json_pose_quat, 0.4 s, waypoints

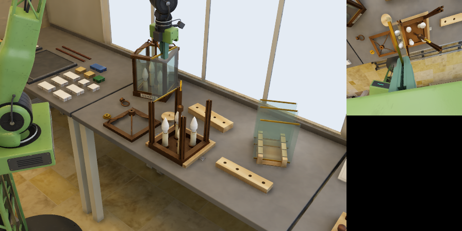R 659 31 400, 3 2 -100, 51 -86 0, 2. Base. Camera 258 -1290 1029, 27 80 -54, 95 -31 2
{"arm": {"position": [0.659, 0.031, 0.400], "rotation": [0.004, -0.964, -0.266, -0.017], "gripper": 0.002}, "base": [0.000, 0.000, 0.000]}

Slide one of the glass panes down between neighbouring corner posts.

{"arm": {"position": [0.664, 0.035, 0.263], "rotation": [0.001, -0.963, -0.270, -0.003], "gripper": 0.000}}
